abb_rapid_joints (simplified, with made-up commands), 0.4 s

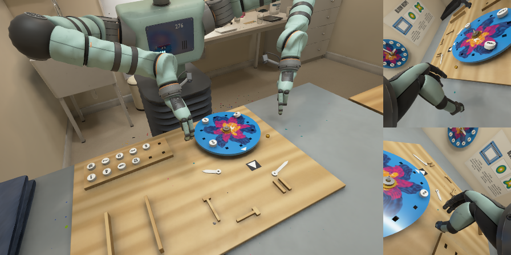R joints 107 56 -102 129 73 -86 135, 462 -103 92, 1 0 -100, 100 -3 1, 32, tips 13 17 104, 18 62 106, 3 62 105. L joints 104 85 -113 121 79 -28 35, 480 236 79, 0 0 -100, -77 64 0, 48, tips 13 2 103, 12 -80 105, 5 -37 62. Torso joints 200. Base. Camera 915 -239 480, -74 25 -62, 40 91 -10
T_ROB_R: MoveAbsJ [106.6,55.7,-102.3,129.1,73.2,-85.5,135.4], v10, fine, tool0;
T_ROB_R: g_MoveTo 32.2;
T_ROB_R: Set_thumb [12.8,17.0,104.1];
T_ROB_R: Set_index [18.3,61.9,105.6];
T_ROB_R: Set_middle [2.9,61.8,105.1];
T_ROB_L: MoveAbsJ [103.6,85.4,-112.8,121.1,78.7,-27.6,35.5], v10, fine, tool0;
T_ROB_L: g_MoveTo 48.0;
T_ROB_L: Set_thumb [12.8,2.2,103.4];
T_ROB_L: Set_index [12.4,-80.3,104.5];
T_ROB_L: Set_middle [4.7,-36.5,62.3];
Set_torso [199.6];
Set_base [0.0,0.0,0.0];

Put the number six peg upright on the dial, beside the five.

T_ROB_R: MoveAbsJ [99.5,86.3,-105.7,139.5,58.2,-45.5,73.9], v400, fine, tool0;
T_ROB_R: Set_thumb [12.9,17.5,104.1];
T_ROB_R: Set_index [18.3,62.0,105.6];
T_ROB_R: Set_middle [2.9,61.9,105.0];
T_ROB_L: MoveAbsJ [103.6,85.4,-112.8,120.9,78.8,-27.5,35.3], v10, fine, tool0;
T_ROB_L: g_MoveTo 47.8;
T_ROB_L: Set_thumb [13.0,2.2,103.8];
T_ROB_L: Set_index [12.9,-80.4,104.6];
T_ROB_L: Set_middle [4.7,-36.5,62.2];
Set_base [-0.1,0.0,0.0];
